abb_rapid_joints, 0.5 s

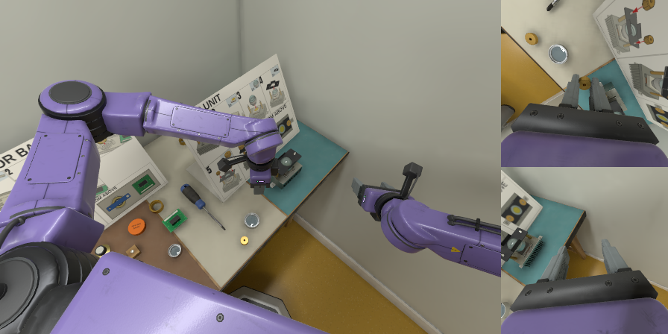R joints 112 60 45 135 3 66 79, 499 -187 143, 76 10 -64, 13 -99 0, 62. L joints 94 39 74 113 60 91 157, 429 100 103, 0 0 -100, 94 33 0, 23. Torso joints 820. Base. Head 18 56. Camera 117 22 674, 53 17 -83, 31 -95 0
T_ROB_R: MoveAbsJ [111.9,60.1,45.0,135.3,3.2,65.7,79.0], vmax, fine, tool0;
T_ROB_R: g_MoveTo 62.0;
T_ROB_L: MoveAbsJ [93.8,38.7,73.7,113.3,60.3,90.6,157.1], vmax, fine, tool0;
T_ROB_L: g_MoveTo 22.5;
Set_torso [820.1];
Set_base [0.0,0.0,0.0];
Set_head [18.1,55.9];

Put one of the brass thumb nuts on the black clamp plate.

T_ROB_L: MoveAbsJ [93.8,22.4,77.9,84.7,65.8,95.7,158.3], vmax, fine, tool0;
T_ROB_L: g_MoveTo 13.1;
